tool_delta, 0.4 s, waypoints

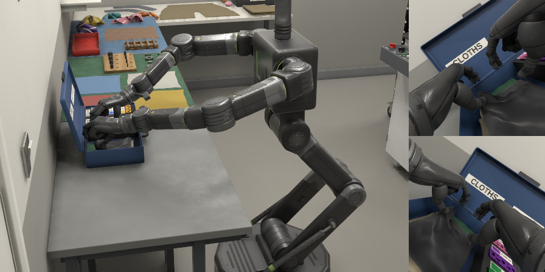R -396 865 1871, -37 87 -33, -78 -49 -40, 44, tips 15 17 124, 24 76 125, 6 76 125, -10 40 66, -21 39 59. L -408 875 1777, -55 82 15, 82 57 -9, 44, tips 15 -17 124, 23 -76 125, 7 -77 126, -10 -40 66, -21 -39 60. Base. Camera 1808, 0 44 90, 100 1 0

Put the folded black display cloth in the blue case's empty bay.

R501503490500500500499t500500500i500500500m500500500r500500500l500500500 L493491507506499502501t500500500i501500501m499500500r500500500l500500500 B500500500
